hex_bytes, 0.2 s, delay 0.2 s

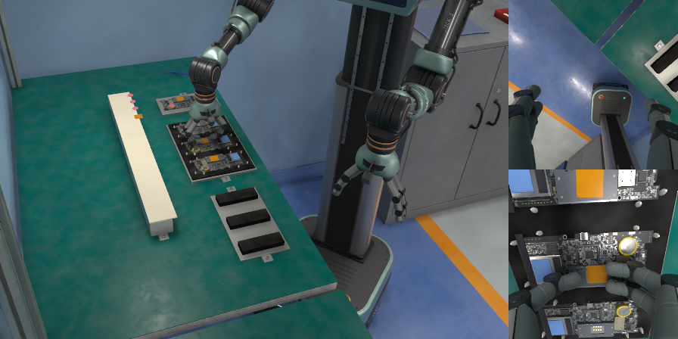R -111 992 1411, -1 100 0, -94 -1 -35, 26, tips 0 -22 130, 12 22 131, -12 22 131. L 280 801 929, 0 100 0, -87 0 49, 126, tips 0 75 145, 12 -74 147, -12 -74 147. Base. Camera 1004, 2 61 79, 100 -4 0

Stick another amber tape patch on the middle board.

7F67F17FF800800800CB7800800800800800800800800800800800800800800800000800800800800800800800800800800800800
